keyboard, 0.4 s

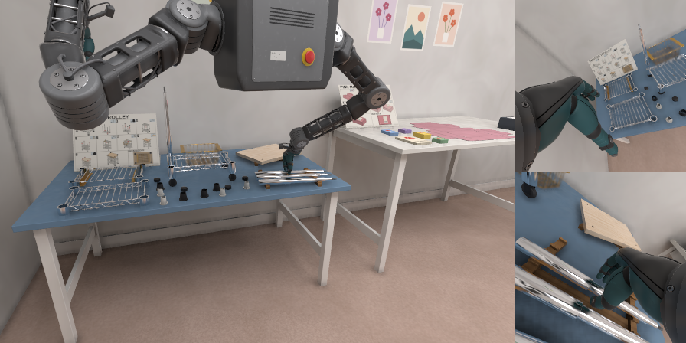R 164 487 1373, 2 100 4, -16 -4 99, 38, tips 15 20 124, 21 74 126, 4 74 125, -12 74 122. L -502 29 912, 0 100 0, 55 0 -84, 96, tips 15 12 123, 21 -106 124, 4 -106 125, -13 -107 122. Base. Camera 529, 1 34 94, 100 -2 0

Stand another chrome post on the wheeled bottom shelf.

R> f8 x1
